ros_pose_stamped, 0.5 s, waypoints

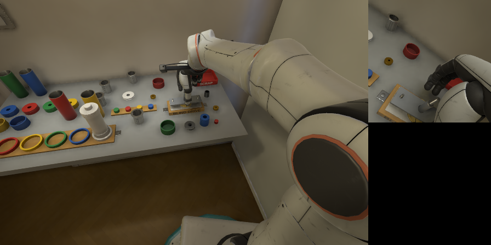R 608 217 81, 1 1 -100, 96 27 1, 74, tips 22 19 177, 34 113 178, 9 114 178, -14 57 94, -30 55 85. Base. Camera 19 165 556, 66 7 -74, 10 -100 0
pose: {position: {x: 0.6078, y: 0.2171, z: 0.0805}, orientation: {x: 0.603, y: 0.798, z: 0.009, w: 0.001}}
gripper: {position: 0.0738}
thumb: {thumb_x: 0.0217, thumb_y: 0.0185, thumb_z: 0.1766}
index: {index_x: 0.0341, index_y: 0.1133, index_z: 0.1778}
middle: {middle_x: 0.0090, middle_y: 0.1140, middle_z: 0.1783}
ring: {ring_x: -0.0140, ring_y: 0.0567, ring_z: 0.0937}
little: {little_x: -0.0301, little_y: 0.0553, little_z: 0.0850}
base: {forward: 0.0000, left: 0.0000, turn_left: 0.000}

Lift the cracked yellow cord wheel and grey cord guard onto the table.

pose: {position: {x: 0.6079, y: 0.2161, z: 0.0606}, orientation: {x: 0.602, y: 0.798, z: -0.001, w: 0.002}}
gripper: {position: 0.0644}
thumb: {thumb_x: 0.0217, thumb_y: 0.0235, thumb_z: 0.1766}
index: {index_x: 0.0341, index_y: 0.1083, index_z: 0.1778}
middle: {middle_x: 0.0090, middle_y: 0.1080, middle_z: 0.1783}
ring: {ring_x: -0.0141, ring_y: 0.0568, ring_z: 0.0940}
little: {little_x: -0.0301, little_y: 0.0551, little_z: 0.0843}
base: {forward: 0.0001, left: -0.0001, turn_left: 0.000}
